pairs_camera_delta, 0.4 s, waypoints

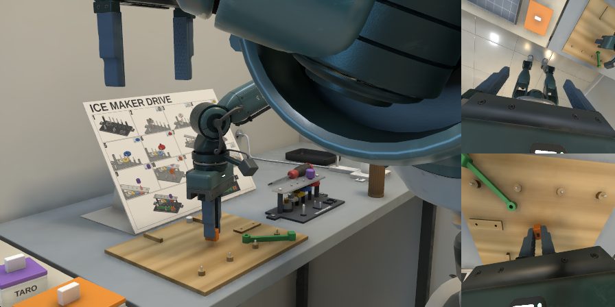R -35 144 930, 1 98 21, -39 20 -90, 13. L -89 -92 557, 1 98 21, 51 -19 84, 110. Base. Camera 1226, -1 -98 -21

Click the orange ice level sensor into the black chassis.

R: position x=+8 y=-77 z=-8 rotation rx=-0.4 ry=-2.4 rz=-0.5 grip=-13 | L: position x=+0 y=+0 z=+0 | base forward=+0 left=+0 turn_left=+0.0
